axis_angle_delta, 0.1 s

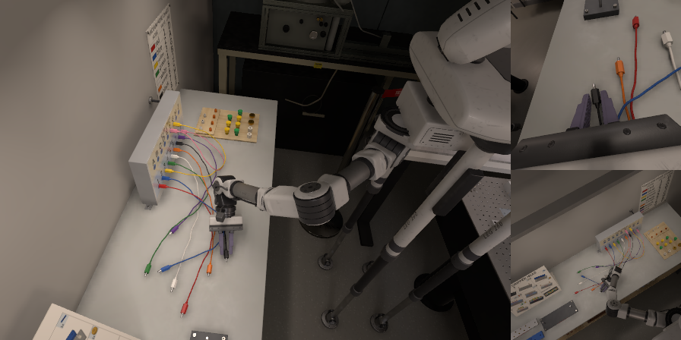R 707 242 818, -13 70 -70, 98 19 0, 19. Base. Camera 645 717 1760, 0 -67 -74, -99 -9 9

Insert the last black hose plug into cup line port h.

position: 0.0 0.0 0.0; rotation: -0.52 0.86 0.00 0.1; gripper: 0.0
base: 0.0 0.0 0.0
